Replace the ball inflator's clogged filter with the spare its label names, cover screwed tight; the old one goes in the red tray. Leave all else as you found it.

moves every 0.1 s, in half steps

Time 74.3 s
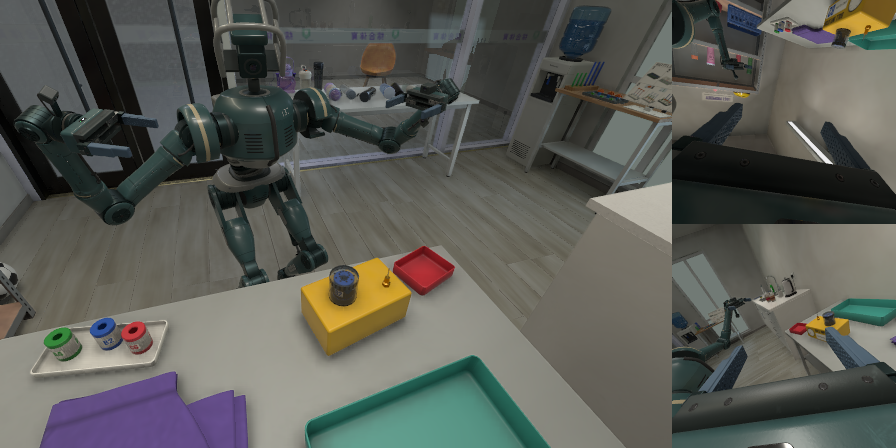C537 R402568416600507496495514401110e344635444 L552565472428507431569499428110e561618549

hold
R500496500 L500496500
R500484500e500484500 L500484500e500484500
R500468500e500468500 L500468500e500468500
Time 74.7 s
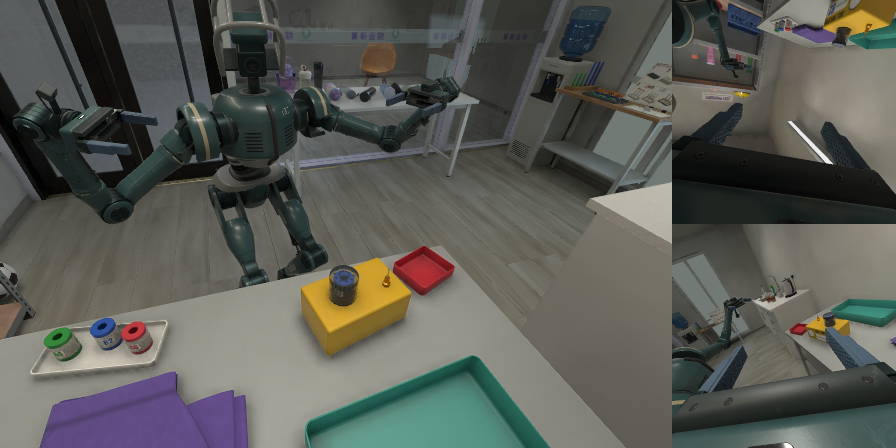C537 R402566416600507496495514401110e344633444 L552563472428507431569500428110e561617548

R500454500e500456500 L500454500e500456500
R500446500e496448498 L500446500e500450496
R500448500e496448498 L500448500e500450498
R500454500e500454500 L500454500e500454500
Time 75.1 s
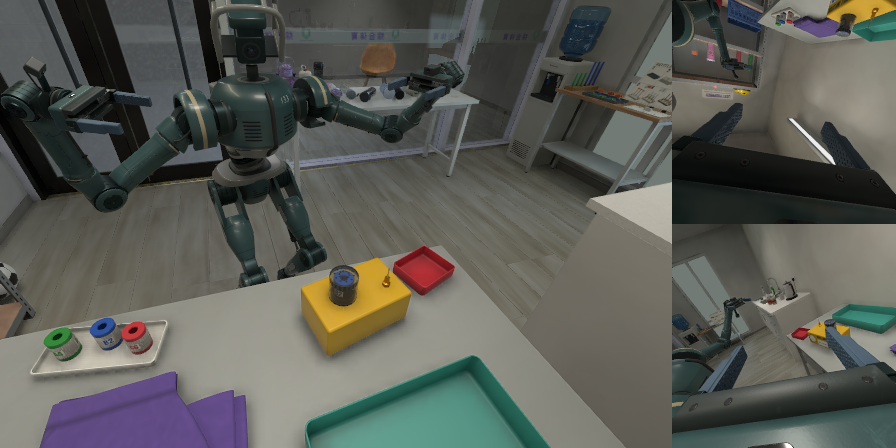C537 R402555416600507496495514401110e344623443 L552552472428507431569499428110e561606548

R500454500e500456500 L500456500e500454500
R500458500e500458500 L500458500e500458500
R500460500e500460500 L500460500e500460500
R500462500e502462500 L500462500e500460502
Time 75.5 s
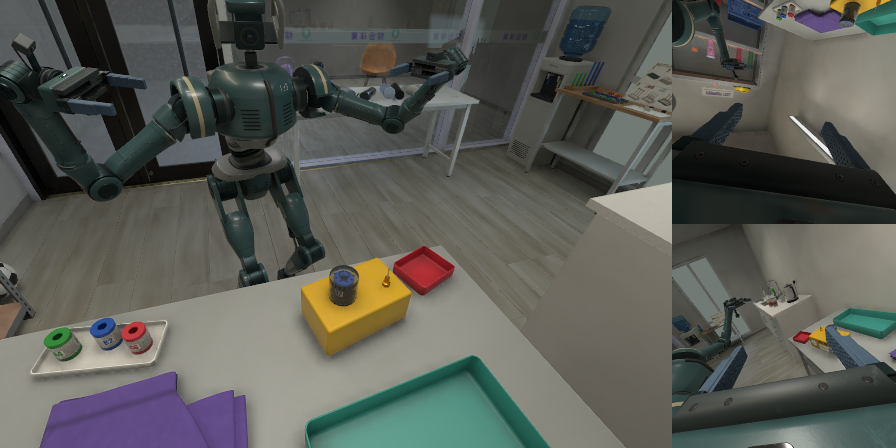C537 R402547416600507496495514401110e344614443 L552544472428507431569499428110e561597548

R500462500e502460500 L500460500e500460502
R500468500e504468502 L500468500e498466504
R500482500e503480504 L500482500e498478504
hold
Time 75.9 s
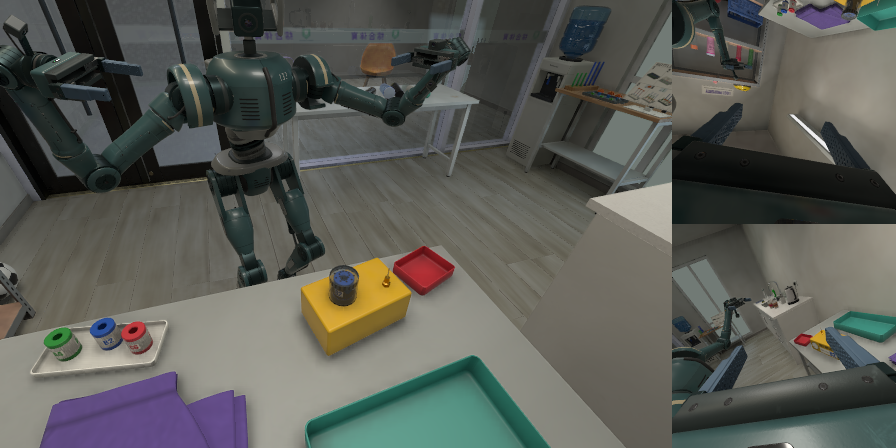C537 R402541416600507496495514401110e344607444 L552538472428507431569499428110e561590549

hold
hold
hold
hold
B503500499
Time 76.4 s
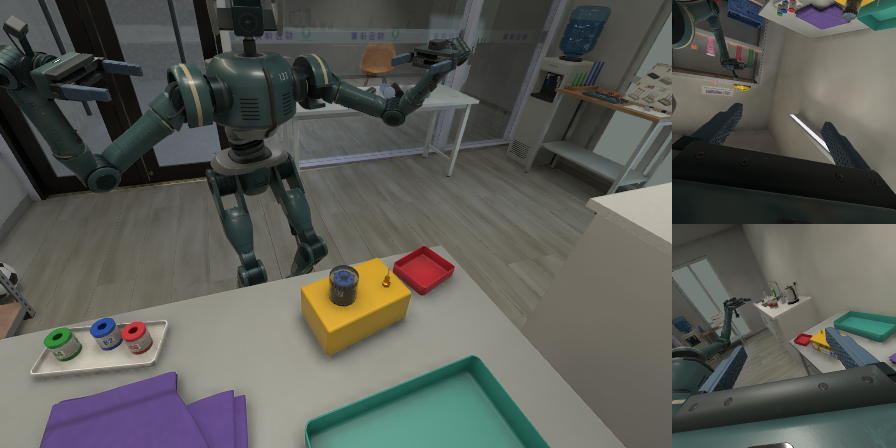C537 R402541416600507496495514401110e344607444 L552538472428507431569499428110e561590549

B512500497
B525501495
B539501493
B550501490
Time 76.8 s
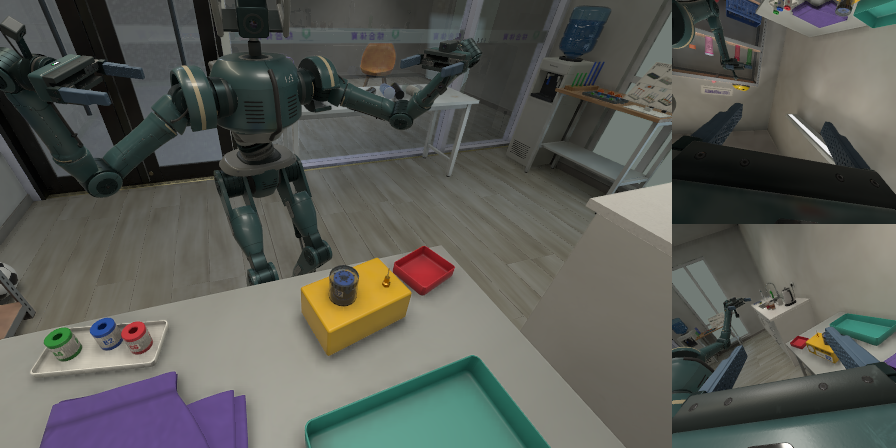C537 R407540407600507494493514401110e349607438 L558538461427507432568499427110e566590540

B557501488
B562501487
B566501486
B566501486
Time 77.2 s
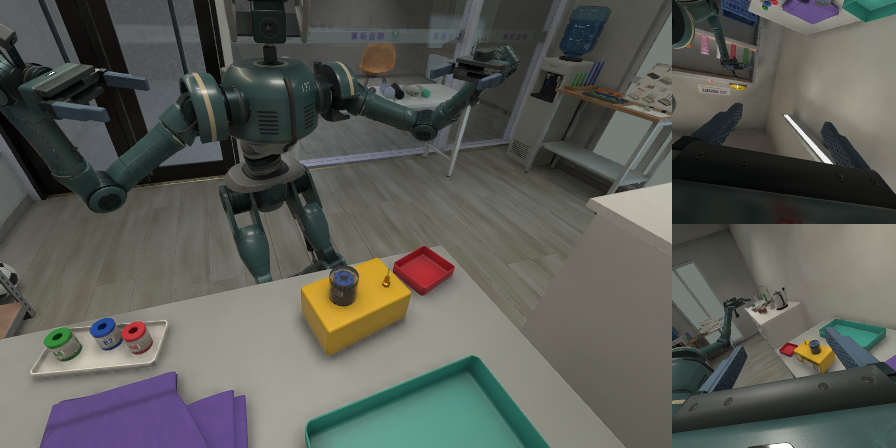C537 R417541387599507490489514402110e360607421 L571538435424507435565499424110e582590514

B565502486
B560502488
B552501489
B542501491
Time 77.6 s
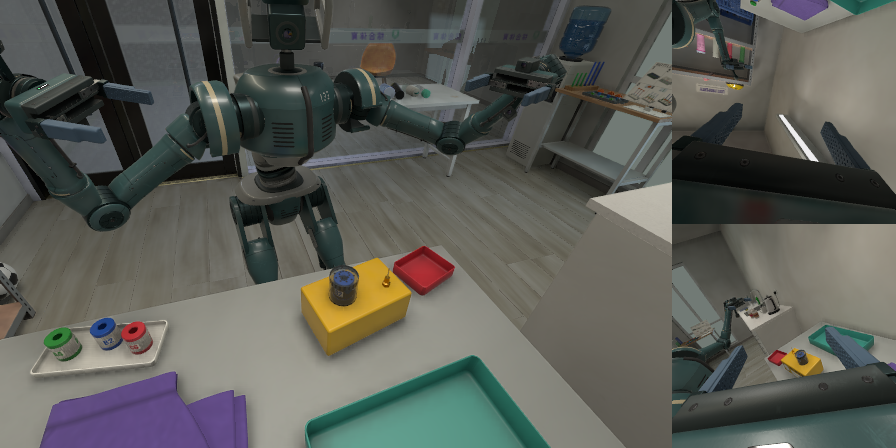C537 R427541368599508487486514402110e371607403 L582538410422507438562500422110e596590488

B531501493
B519500496
hold
hold
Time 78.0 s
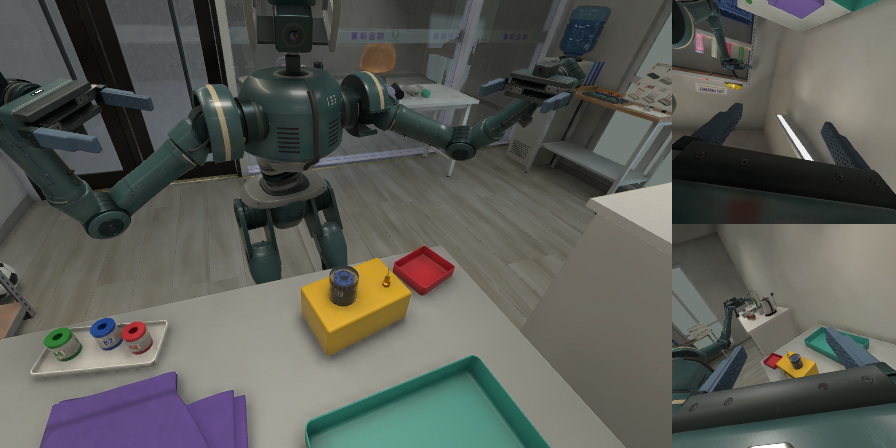C537 R429541362599507486485514402110e375607396 L585538403421507439561500421110e601590479

hold
hold
hold
hold
hold
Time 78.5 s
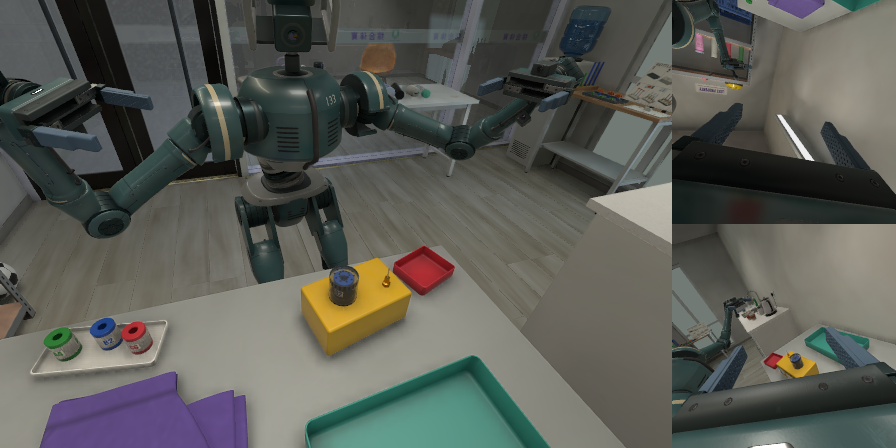C537 R429541363599507486485514402110e375607397 L584538404421507438562499421110e601590479

L485512492492502485475
L466526482484504466500
L442542466477508445500
L425554458472514430500
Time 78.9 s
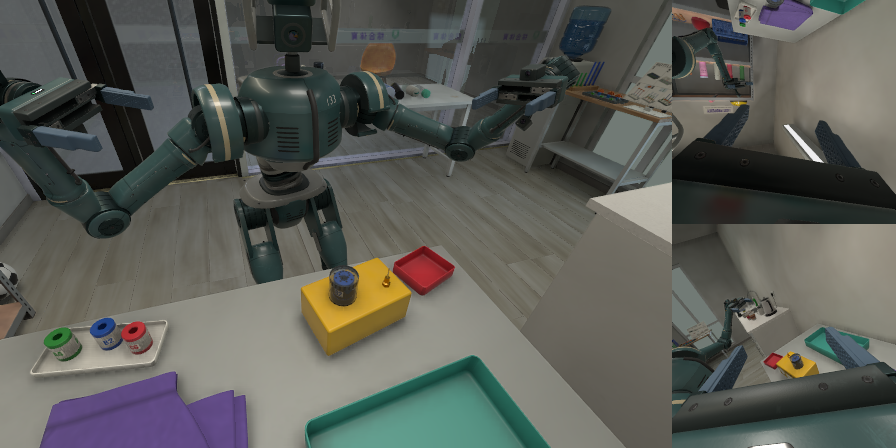C537 R429541363599507486485514402110e375607397 L578543400422518439557478421089e600590476

L413564451472522422500
L410568448476526420500
L406572448478532419500
L407570450480538421500
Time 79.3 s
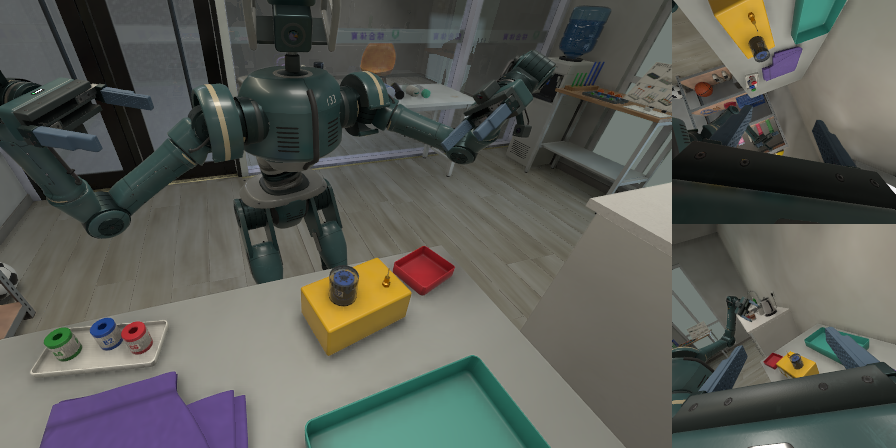C537 R429541363599507486485514402110e375607397 L559557389432551447517441421085e597587465

L409568450483544425500
L409568450487550428500
L409568450491554428500
L409566450494558433500e444450418
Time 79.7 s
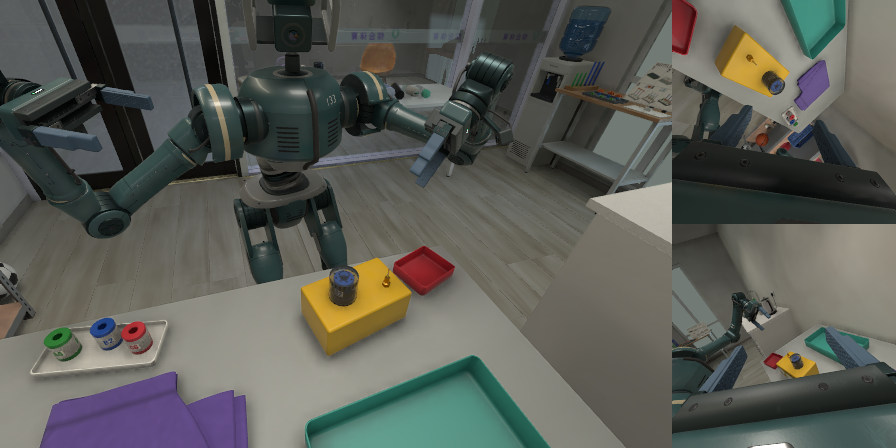C537 R429541363599507486485514402110e375607397 L540571378451578462457440433085e589580448

L411564451500562437500e437436422
Re498502498 L413564453505564440500e427428426
L415568453509568445500e407438424
L419570456514570449500e394438430
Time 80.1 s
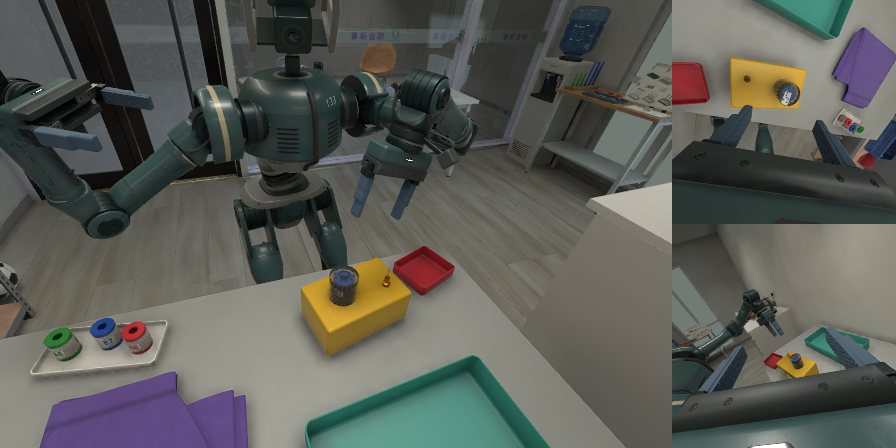C537 R429540363599507486485514402110e375607396 L521585368477596483411472464085e573566432

L438580466518562456500e398462445
L457584474519556464500
L477572487513544477500
L491552495505532491500
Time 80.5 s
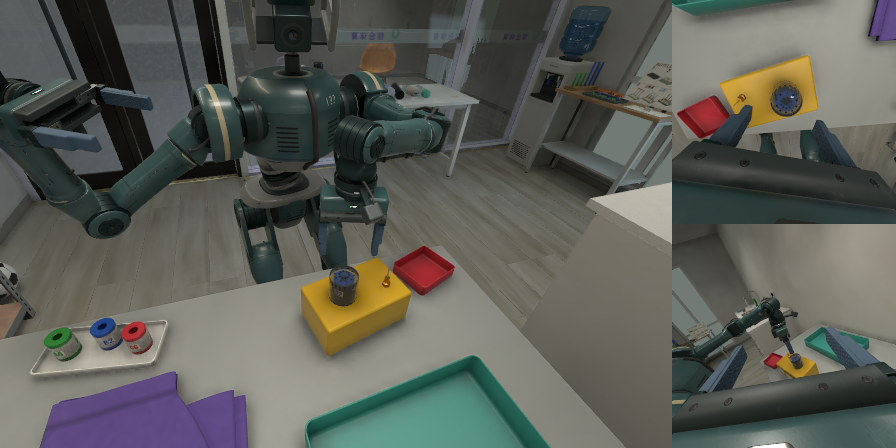C537 R429541363599507486485514402110e375607397 L511602363499600500400499502085e554563422

L498526500500518498500
L498510500
L498500500
hold
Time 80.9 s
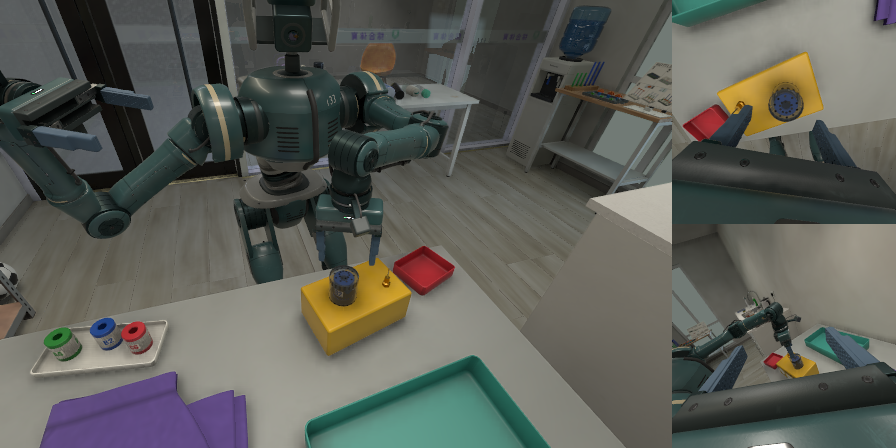C537 R429541363599507486485514402110e375607397 L511605363501600500401501510085e554564422

hold
hold
L498516498500500500491
L496534498
L496548498
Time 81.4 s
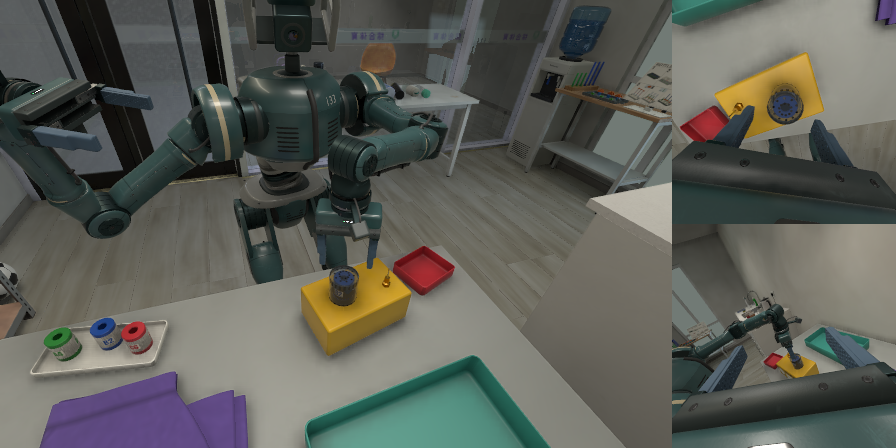C537 R429541363599507486485514402110e375607397 L510608362500600500401500510076e554566422

L498554498
L498558498
L500560500
L500550500
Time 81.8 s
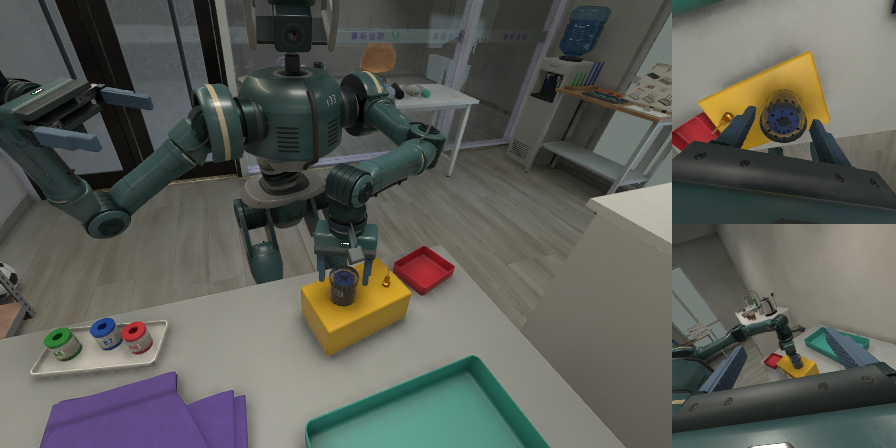C537 R429541363599507486485514402110e375607397 L510620362501600500401501510076e554572422

L500538500
L500520500
L500508500
hold
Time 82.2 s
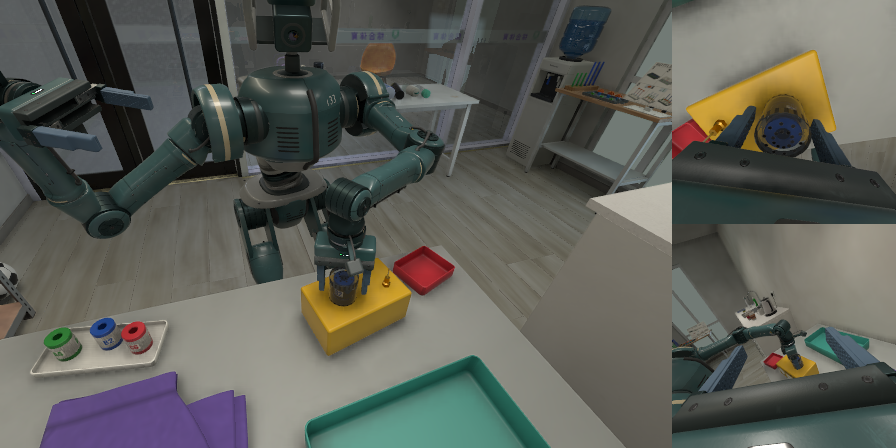C537 R429541363599507486485514402110e375607397 L510625362501600500401501510076e554575422

hold
L500498500500500502471
hold
hold
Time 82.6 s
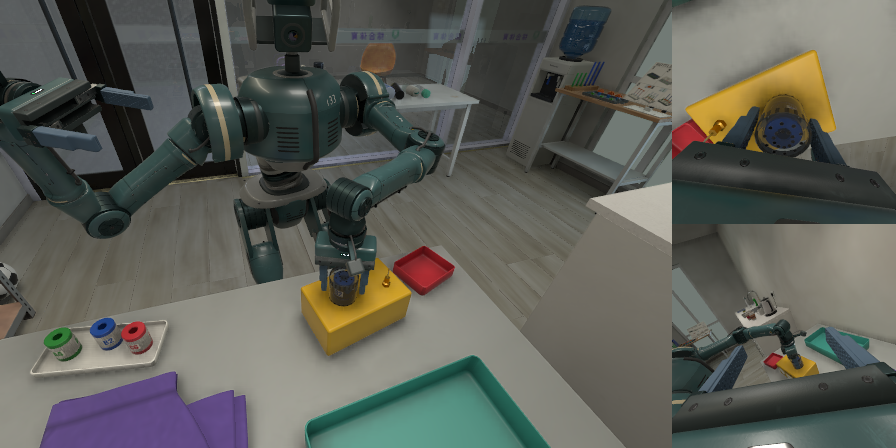C537 R429541363599507486485514402110e375607397 L510625362500600500401500510063e554575422

hold
hold
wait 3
L500500500500496500500
L500500500500478500500
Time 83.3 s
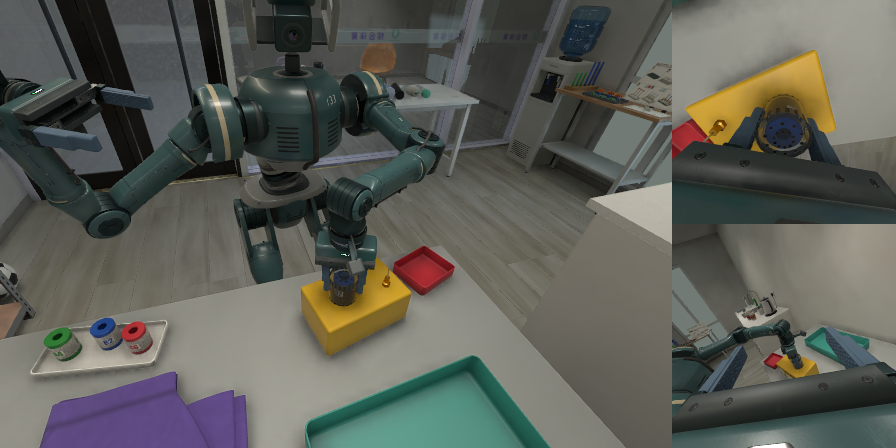C537 R429541363599507486485514402110e375607397 L510625362500600500400500509058e554575422

L500500500500452500500
L500500500500420500500
L500500500500396500500
L498498500500386500500e496508500
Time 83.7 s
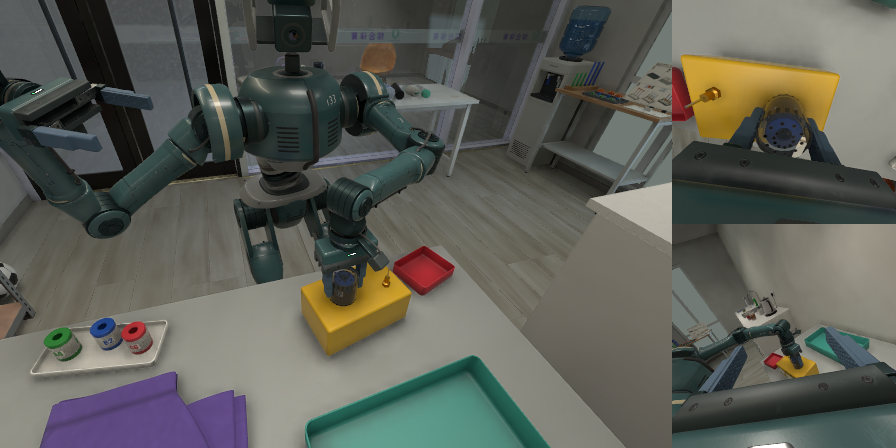C537 R429541363599507486485514402110e375607397 L510625362500600500413500451058e554575422

L498498500500384500500
L498498500498384500500
L498498500498382500500
L498498500498384500500
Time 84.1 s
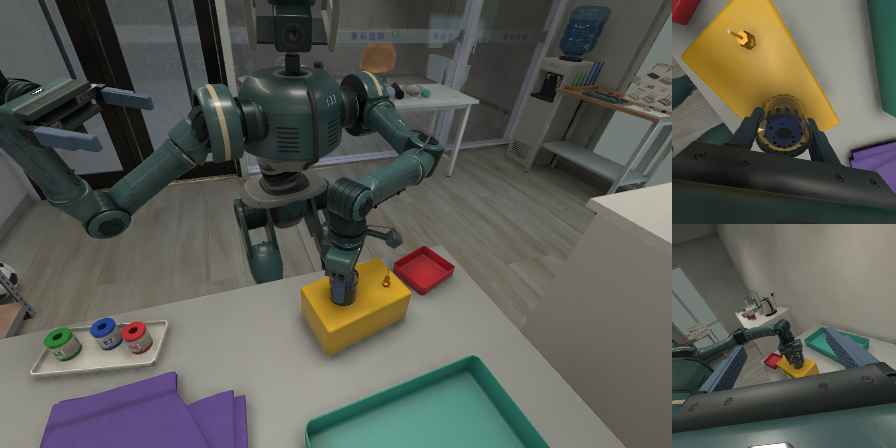C537 R429541363599507486485514402110e375607397 L510625362500600500479500402058e554577422

L498498500498384500500e496514500
L498496500498384500500
L498496498498384500500
L498496498498384500500
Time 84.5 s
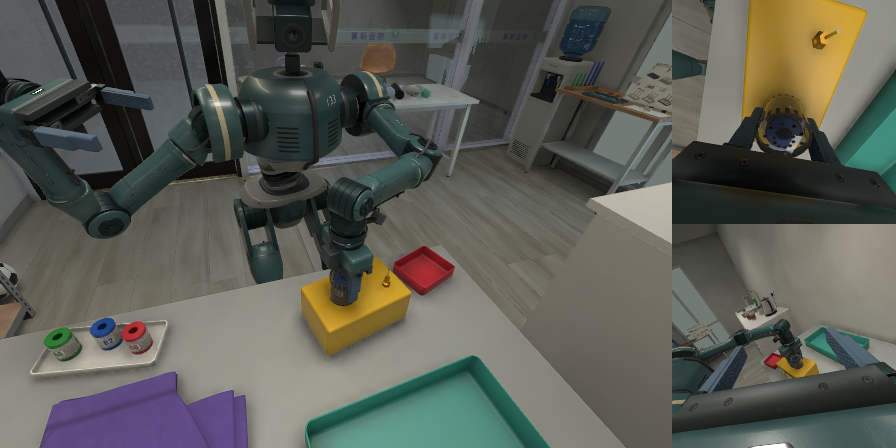C537 R429541363599507486485514402110e375607397 L510625362499600501557501418058e553579423

L498496498498384498500
L498496498498382498500
L498496498498382498500
L498494498498384498500
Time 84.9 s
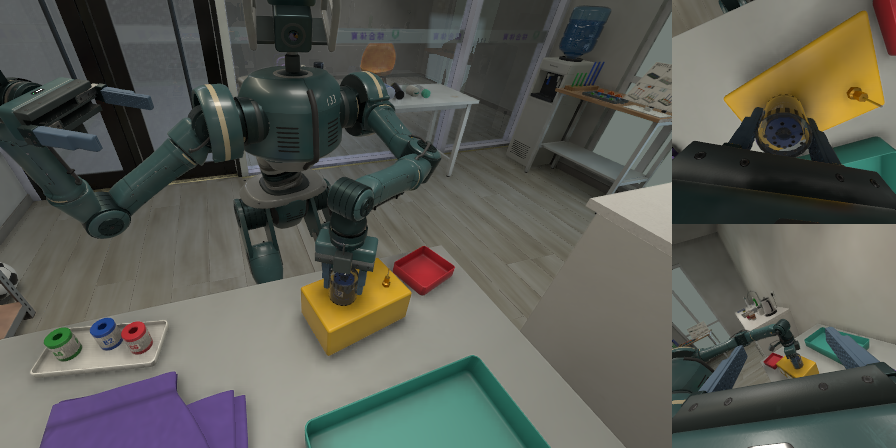C537 R429541363599507486485514402110e375607397 L510625362499600501599501488058e553580423

L498494498498384498500e492512499
L498494498498382498500
L500494498498384498500e498494498
L500494498498384498500
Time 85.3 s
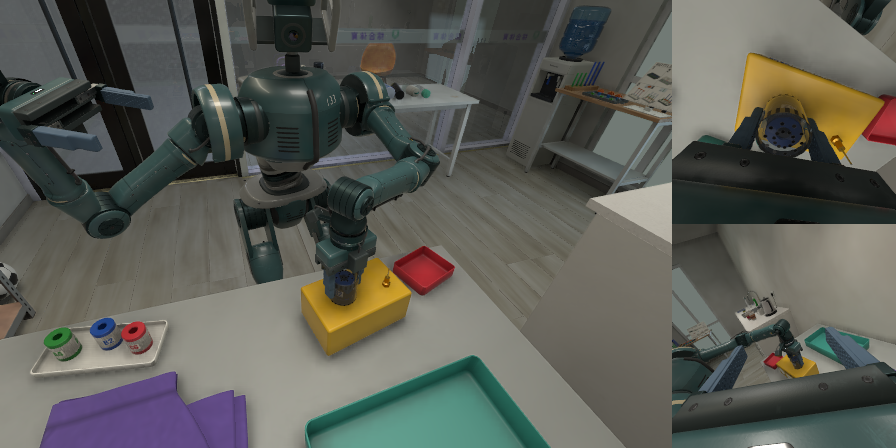C537 R429540363599507486485514402110e375607397 L510625362499600500575501566058e553582423

L500494498500384498500
L500492498500384498500
L500492498500384498500e499484496
L500492498500384498500
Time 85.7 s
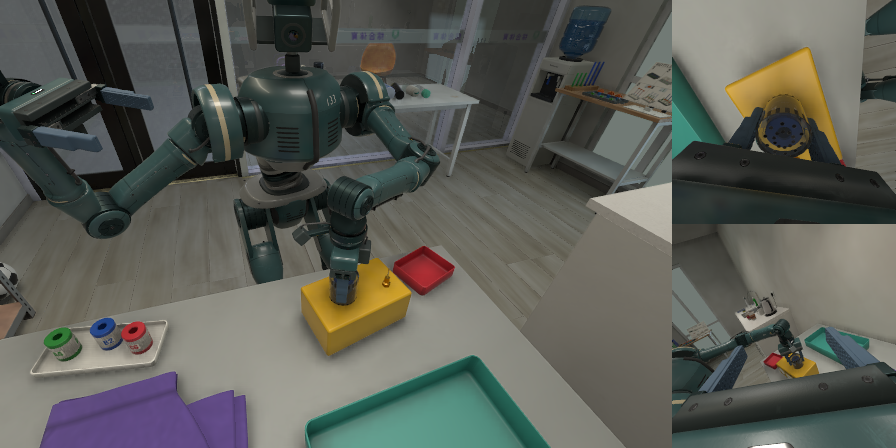C537 R429541363599507486485514402110e375607397 L510625362499600500502500600058e553582423

L500492500500388498500
L500492500500410498500
L500492500500438498500
L500492500500466498500
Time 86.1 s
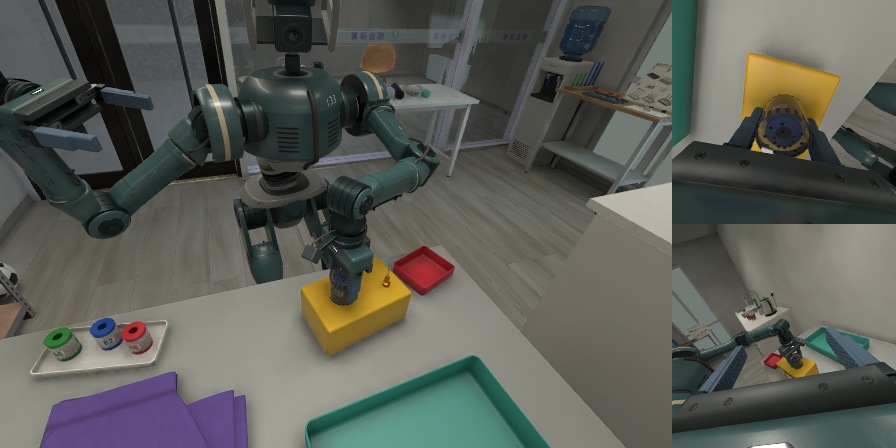C537 R429541363599507486485514402110e375607397 L510625362499600500447500585058e553583423

hold
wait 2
L500500500500500500500
hold
hold
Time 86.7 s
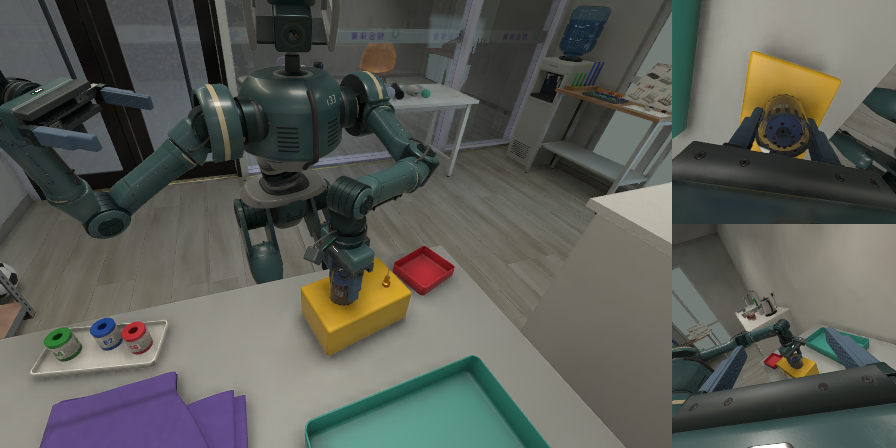C537 R429541363599507486485514402110e375607397 L510625362499600500445500583058e552583423

hold
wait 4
L500496500500510498512
L500494500500524498500
L500494500500560498500
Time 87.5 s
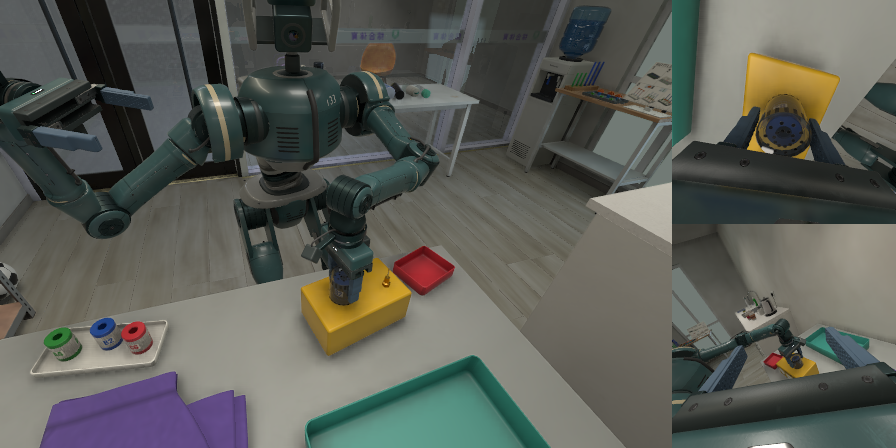C537 R429541363599507486485514402110e375607397 L510624362500600500452500588069e552582423

L500498502502594500500
L500502502502610500500
L500502500502612500500
L500500500500614500500
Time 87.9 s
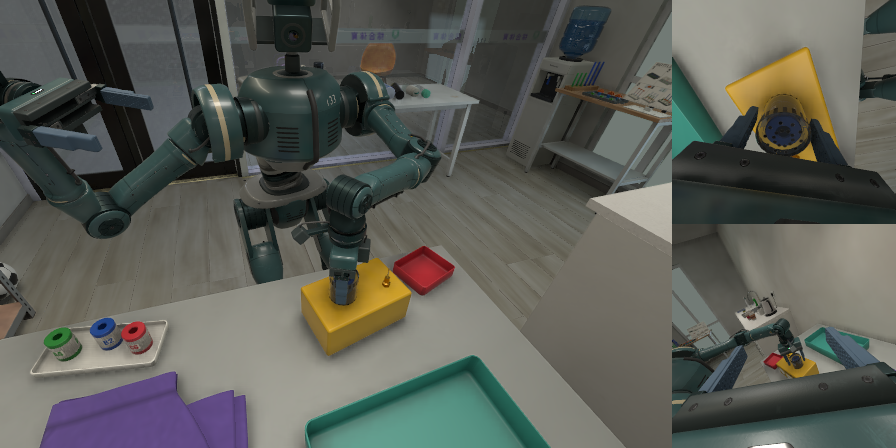C537 R429541363599507486485514402110e375607397 L510624362500600500523500597070e553579422

L500500500500614500500
L500502500500616500500
L500500500500616500500
L500500500500614500500
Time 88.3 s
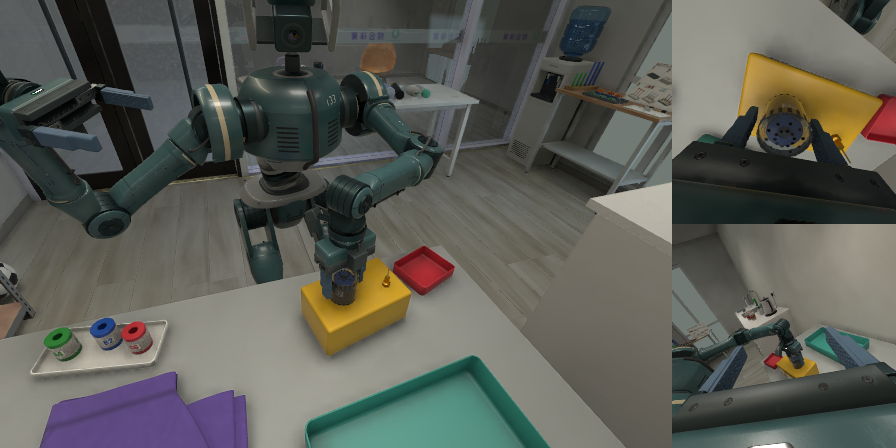C537 R429541363599507486485514402110e375607397 L510624362500600500587500549070e554577422

L500500500500614498500
L500500500502616500500
L500500500502616500500
L500502500500614500500
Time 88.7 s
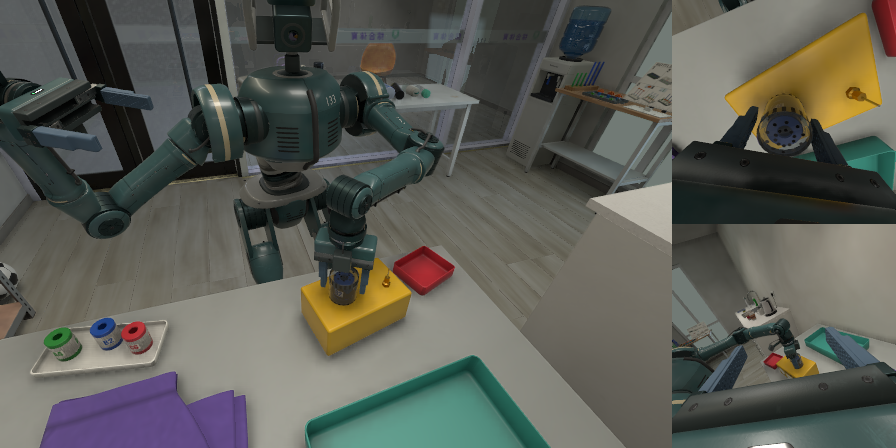C537 R429541363599507486485514402110e375607397 L510624362500600500595500469070e554575422

L500502500500614500500
L500500500502614500500e498502500
L500500500502614500500
L500502500500616500500
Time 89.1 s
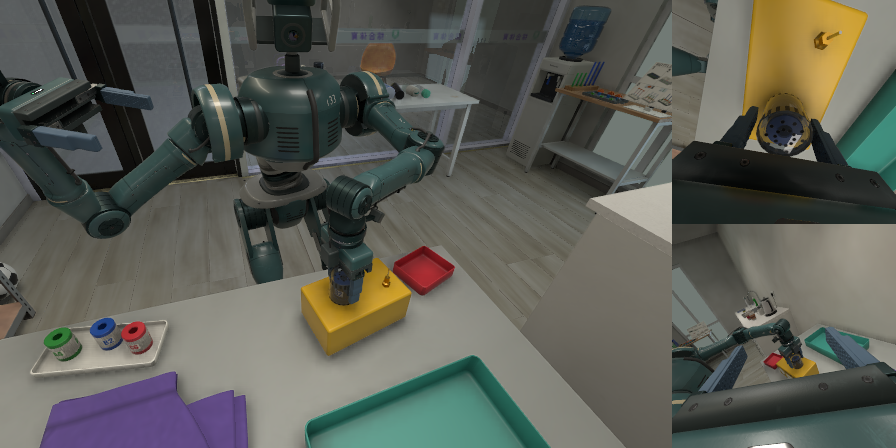C537 R429541363599507486485514402110e375607397 L510624362500600500542500409070e554575422

L502502500500614500500
L502500500500616500500
L500500500502614500500
L498500500502614500500
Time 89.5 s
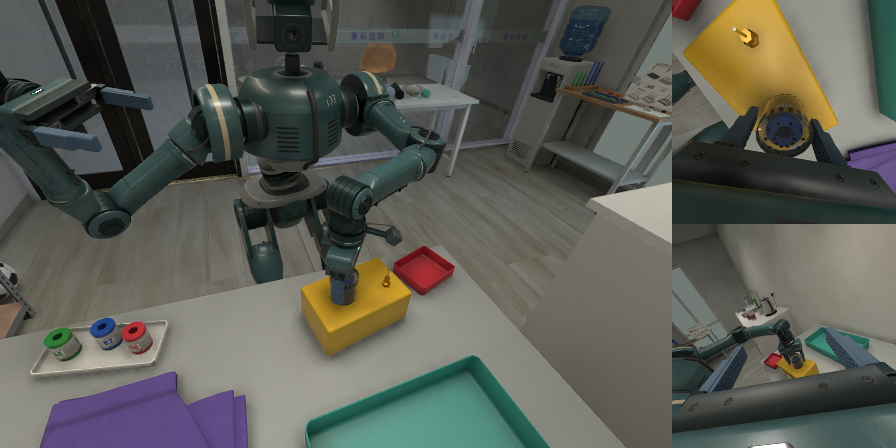C537 R429541363599507486485514402110e375607397 L510625362500600500462500408070e554574422

L500500500500610500500
L500500500500584500500
L500500500500554500500
L500500500500526500500
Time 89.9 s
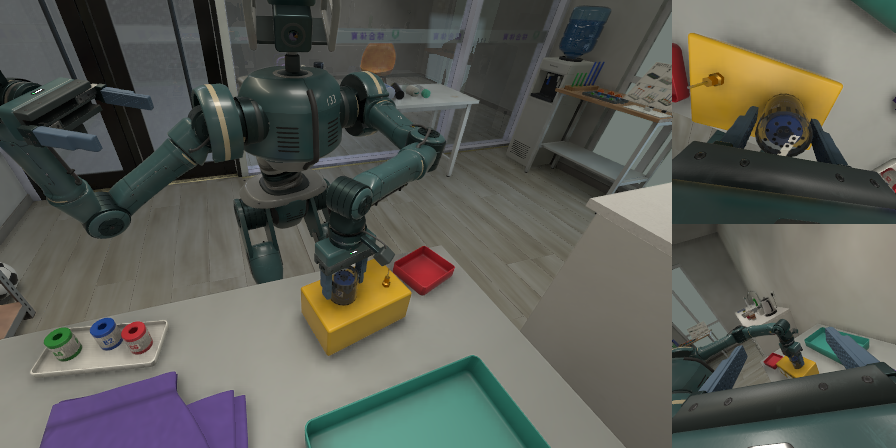C537 R429541363599507486485514402110e375607397 L510625362500600500415500447070e554573422

L500500500
hold
hold
L500500500500500500477
hold
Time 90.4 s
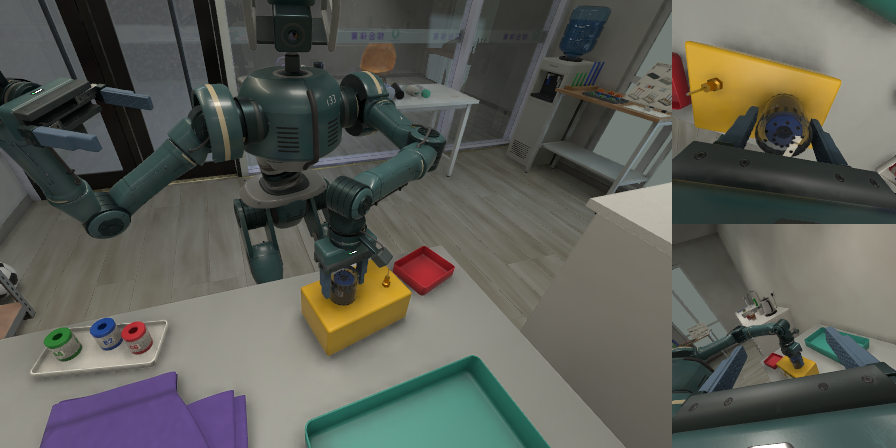C537 R429541363599507486485514402110e375607397 L510625362500600500413500450066e555573422

hold
hold
hold
hold
L500500500500482500500
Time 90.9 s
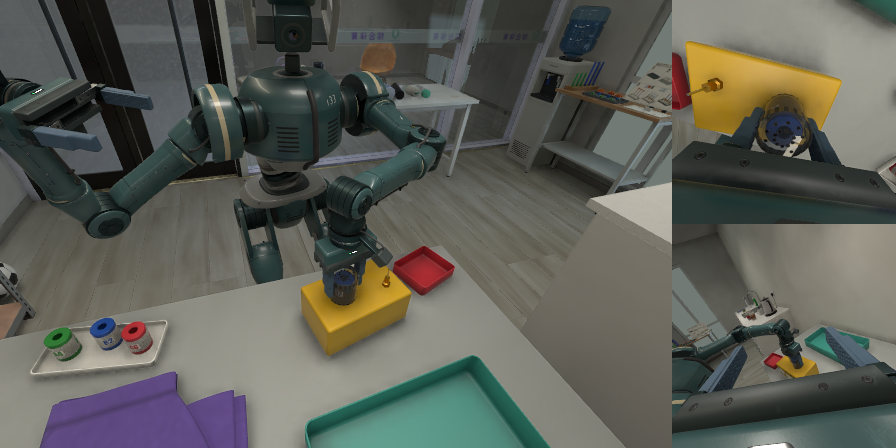C537 R429541363599507486485514402110e375607397 L510625362500600500413500450058e555573422

L500500500500450500500
L500500500500418500500
L500498500500398500500
L500498500500388500500
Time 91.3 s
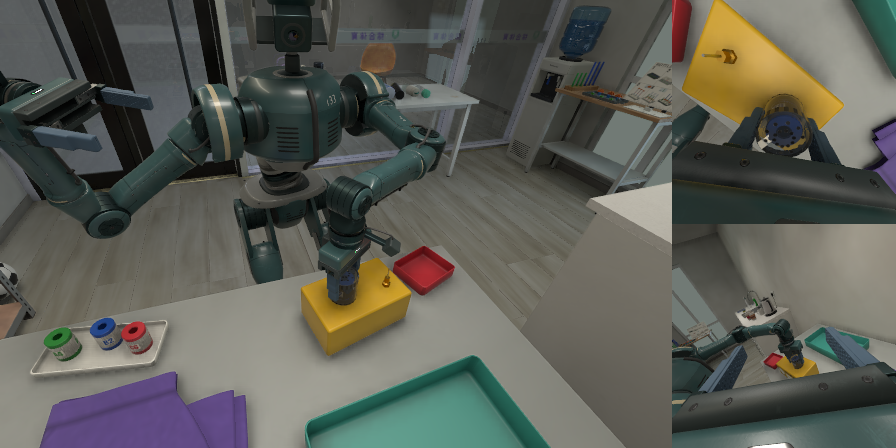C537 R429541363599507486485514402110e375607397 L510625362500600500449500414058e554573422

L500498500498384500500e496510498
L500498500498382500500
L500498500498382500500
L500496500498384500500
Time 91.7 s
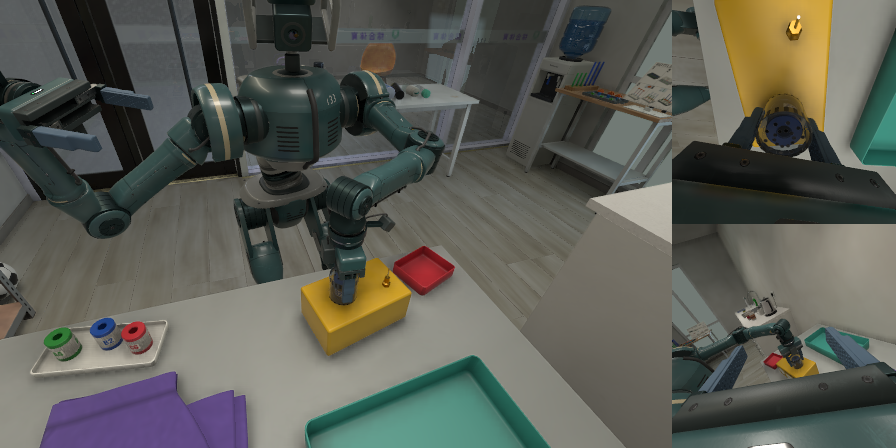C537 R429541363599507486485514402110e375607397 L510625362500600501530501405058e554575422

L500496500498384500500
L500496500498384498500
L500496500498386498500
L500494500498384498500
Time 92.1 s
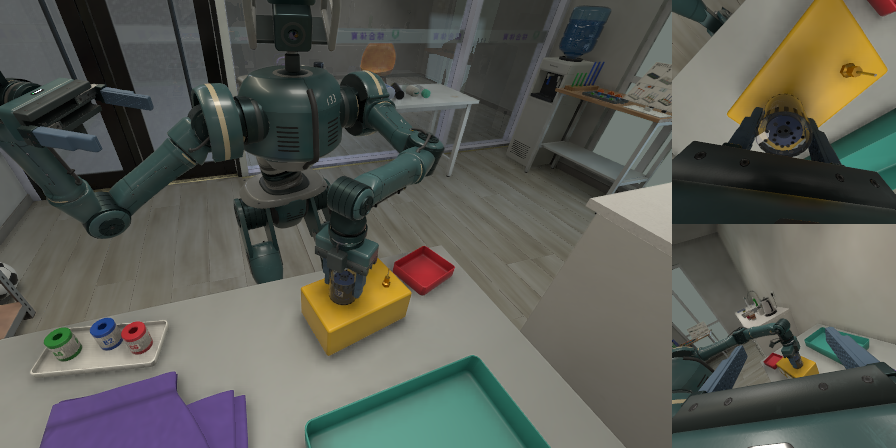C537 R429541363599507486485514402110e375607397 L510624362499600501591501458058e554576422

L500494500498384498500
L500494500498384498500
L500494500498384498500e496512500
L500494500498384498500
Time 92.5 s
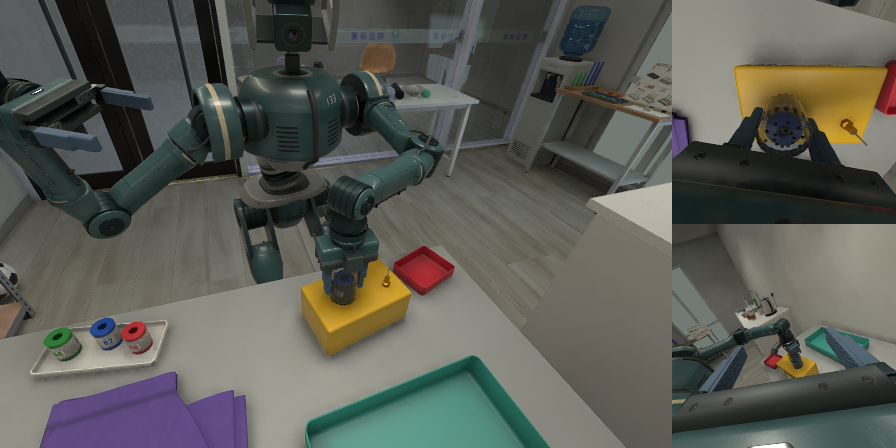C537 R429541363599507486485514402110e375607397 L510624362499600500592501540058e554578423

L498492502498384498500
L498492500499384496500
L498492500500384496500
L498492500500384498500
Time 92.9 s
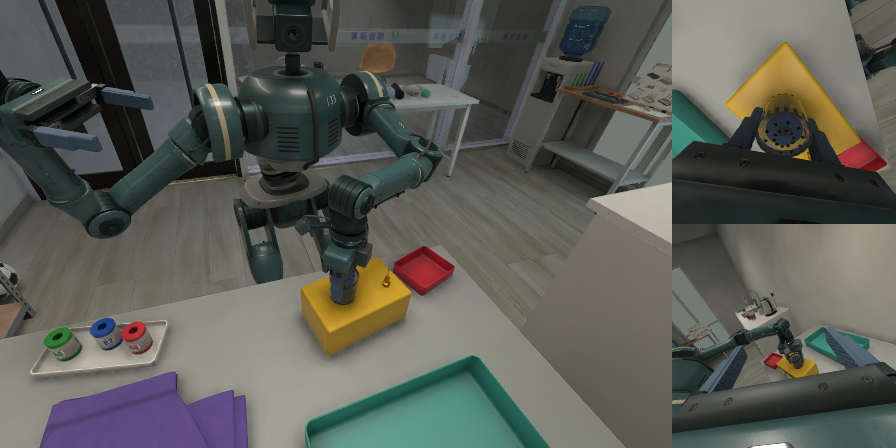C537 R429541363599507486485514402110e375607397 L510624362499600500532500595058e553580423

L498490500500384498500
L498490500500392498500
L498490500500408498500
L498490500500436498500
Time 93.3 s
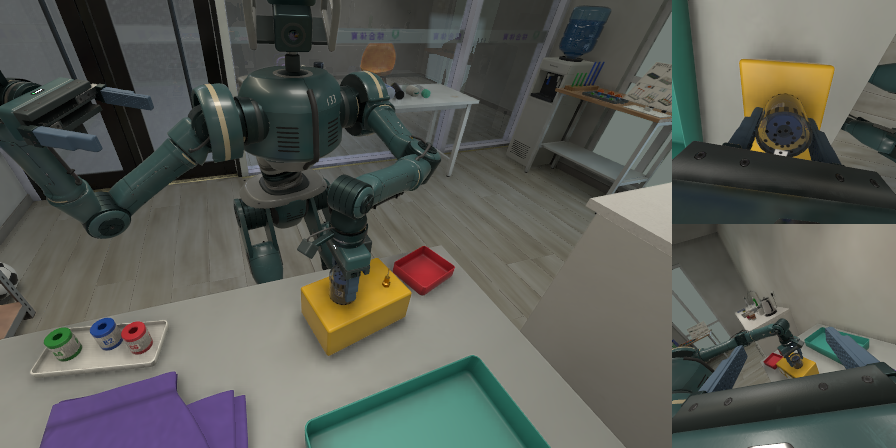C537 R429541363599507486485514402110e375607397 L510624362499600500458500591058e553581423

L498490500500468498500
hold
hold
L500500500500500500500
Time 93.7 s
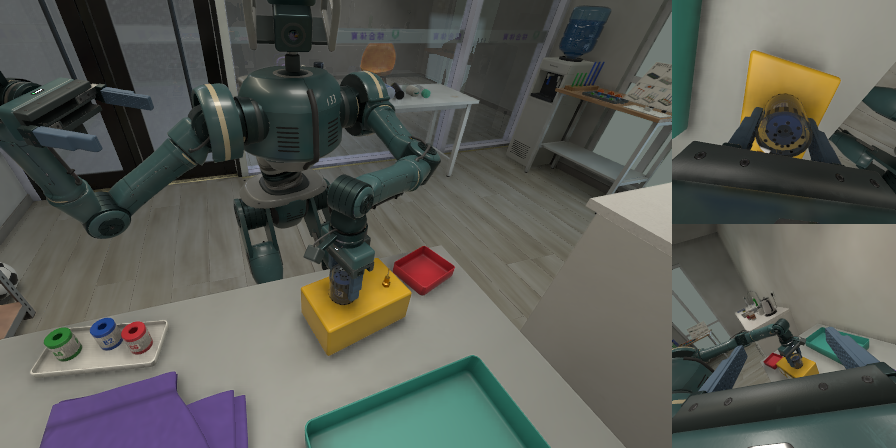C537 R429541363599507486485514402110e375607397 L510624362499600500445500584058e553581423

hold
hold
hold
L500500500500500500500
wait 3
L500500500500502500512
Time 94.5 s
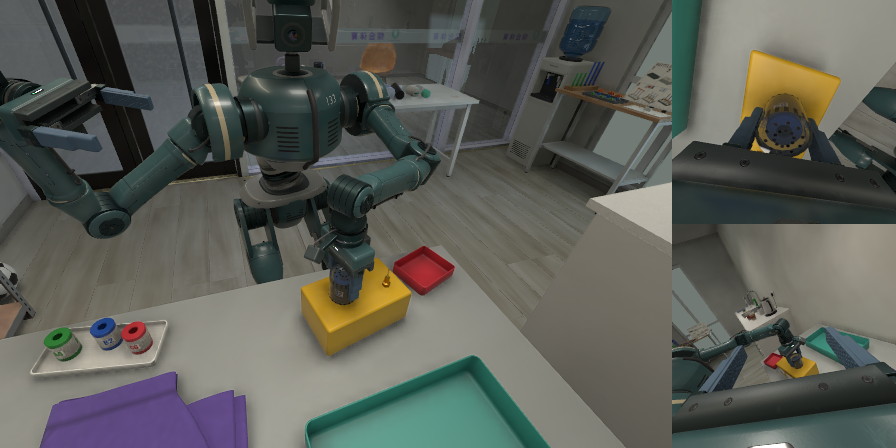C537 R429541363599507486485514402110e375607397 L510624362499600500445500584058e553581423

L498496500500510498500
L498492500500526498500
L498494500500560500500
L500498500502592500500
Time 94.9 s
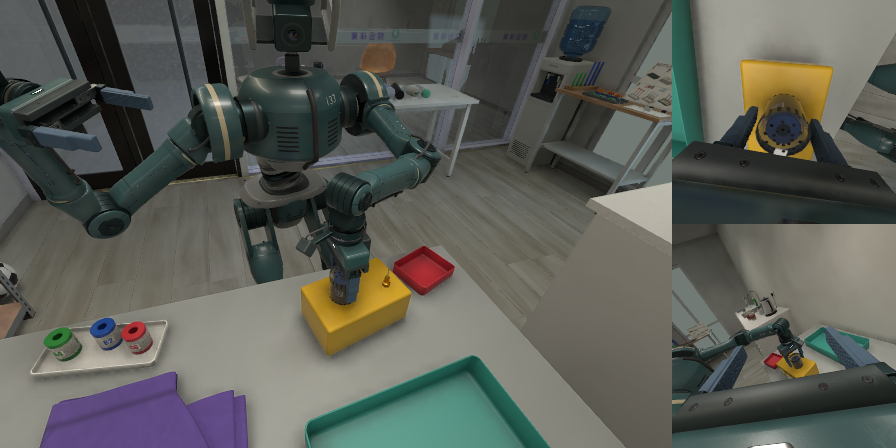C537 R429541363599507486485514402110e375607397 L510623362500600500473500596070e553580422

L500500500502610500500
L500500500500616500500
L500500500500616500500
L500500500500614500500
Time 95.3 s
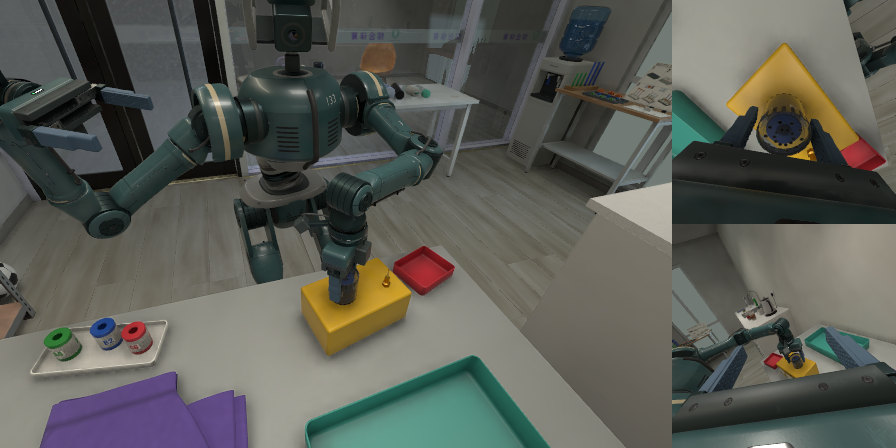C537 R429541363599507486485514402110e375607397 L510623362500600500552500585070e553578422

L500500500502614500500
L500502500500614500500
L500502500500616500500
L500500500500614500500
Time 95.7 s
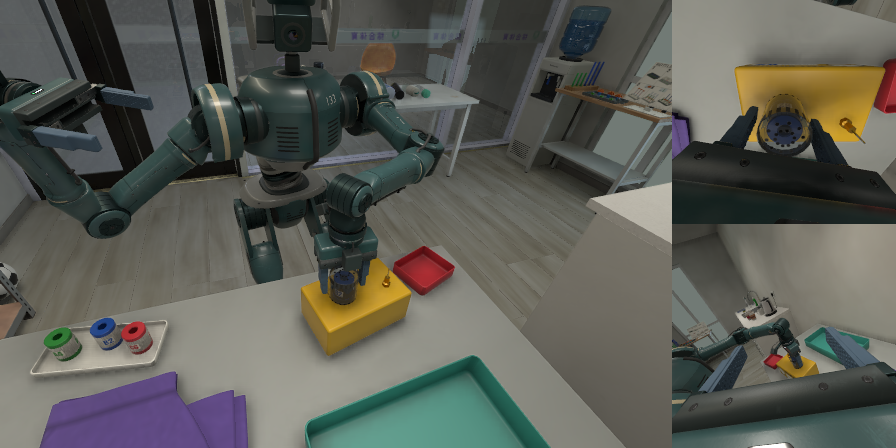C537 R429541363599507486485514402110e375607397 L510623362500600500598500519070e554576422

L500500500500614500500
L500500500500614500500
L500500500502614500500
L502500500502616498500
